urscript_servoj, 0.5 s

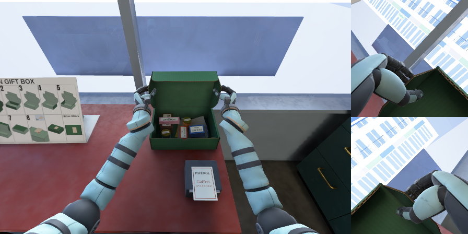R joints 32 7 -3 87 -21 -32 134, 680 -180 1031, 84 55 0, 55 -84 0, 18, tips 12 23 104, 17 54 105, 4 54 105. L joints 37 6 -17 84 -34 -44 157, 677 102 1033, 84 -54 0, -54 -84 0, 19, tips 13 -22 104, 18 -54 105, 3 -54 105. Torso joints 277. Base. Head 0 39. Camera 127 0 1408, 71 0 -70, 0 -100 0
servoj([0.5636, 0.1152, -0.0607, 1.5250, -0.3609, -0.5666, 2.3351]) # right
rq_move(197) # right
set_thumb([0.012, 0.023, 0.104]) # right
set_index([0.017, 0.054, 0.105]) # right
set_middle([0.004, 0.054, 0.105]) # right
servoj([0.6384, 0.1027, -0.2897, 1.4666, -0.5906, -0.7611, 2.7437]) # left
rq_move(194) # left
set_thumb([0.013, -0.022, 0.104]) # left
set_index([0.018, -0.054, 0.105]) # left
set_middle([0.003, -0.054, 0.105]) # left
set_torso([0.277])
set_base([0.000, 0.000, 0.0000])
set_head([-0.0009, 0.6813])

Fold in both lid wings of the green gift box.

servoj([0.5591, 0.3230, -0.1970, 1.5432, -0.0824, -0.4789, 2.2830]) # right
rq_move(0) # right
set_thumb([0.013, -0.008, 0.104]) # right
set_index([0.017, 0.087, 0.105]) # right
set_middle([0.004, 0.101, 0.098]) # right
servoj([0.6365, 0.2429, -0.3654, 1.5088, -0.3788, -0.6390, 2.6519]) # left
rq_move(0) # left
set_thumb([0.013, 0.009, 0.104]) # left
set_index([0.017, -0.087, 0.105]) # left
set_middle([0.005, -0.102, 0.097]) # left
set_base([0.000, 0.000, -0.0002])
set_head([-0.0004, 0.6796])
